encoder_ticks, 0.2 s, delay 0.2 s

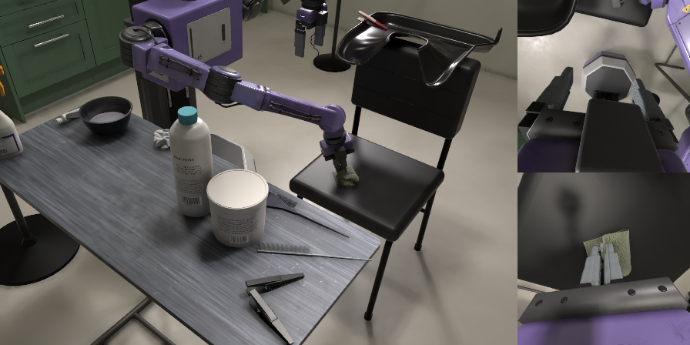R joints 82 -7 66 39 87 64 -111, 626 60 483, 17 20 -97, 64 72 26, 9. L joints 161 19 38 104 -2 -88 68, 435 115 830, 0 0 -100, 0 -100 0, 94. Torso joints 433. Camera 1165 -1053 1430, -48 61 -62, 78 62 1
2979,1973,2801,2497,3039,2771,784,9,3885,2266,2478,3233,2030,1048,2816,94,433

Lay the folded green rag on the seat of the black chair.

2975,1974,2800,2497,3038,2769,783,7,3885,2266,2478,3232,2030,1048,2816,94,433
